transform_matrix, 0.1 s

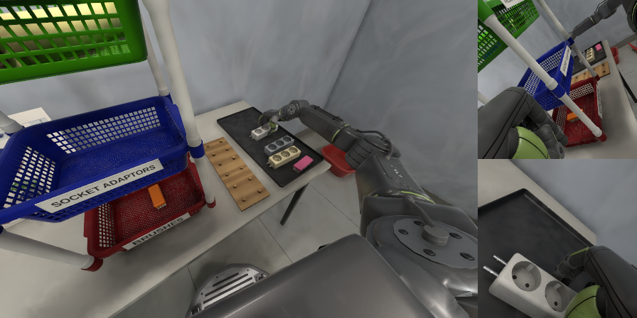R 650 -400 30, 16 5 -99, 95 24 17, 42, tips 15 17 124, 24 74 125, 6 74 125, -10 40 63, -21 40 57. L 196 423 342, 15 -27 -95, -48 82 -30, 0, tips 21 -44 80, 17 -48 124, 6 -44 74, -10 -40 66, -22 -39 59. Base. Head -22 48. Camera 93 -29 530, 62 -25 -74, -38 -93 0
right matrix: -0.247 0.955 0.165 0.650 0.969 0.242 0.048 -0.400 0.006 0.172 -0.985 0.030; gripper: 0.042; thumb: 0.015 0.017 0.124; index: 0.024 0.074 0.125; middle: 0.006 0.074 0.125; ring: -0.010 0.040 0.063; little: -0.021 0.040 0.057
left matrix: -0.866 -0.478 0.146 0.196 -0.500 0.824 -0.267 0.423 0.007 -0.304 -0.953 0.342; gripper: 0.000; thumb: 0.021 -0.044 0.080; index: 0.017 -0.048 0.124; middle: 0.006 -0.044 0.074; ring: -0.010 -0.040 0.066; little: -0.022 -0.039 0.059
base: 0.000 0.000 0.000
head: -0.385 0.837

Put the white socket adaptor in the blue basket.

right matrix: -0.247 0.955 0.165 0.650 0.969 0.242 0.049 -0.400 0.006 0.172 -0.985 0.036; gripper: 0.028; thumb: 0.016 0.037 0.120; index: 0.023 0.063 0.123; middle: 0.006 0.063 0.122; ring: -0.010 0.040 0.060; little: -0.021 0.040 0.055
left matrix: -0.866 -0.478 0.145 0.196 -0.500 0.824 -0.266 0.423 0.007 -0.303 -0.953 0.341; thumb: 0.022 -0.045 0.081; index: 0.017 -0.048 0.125; little: -0.022 -0.038 0.060
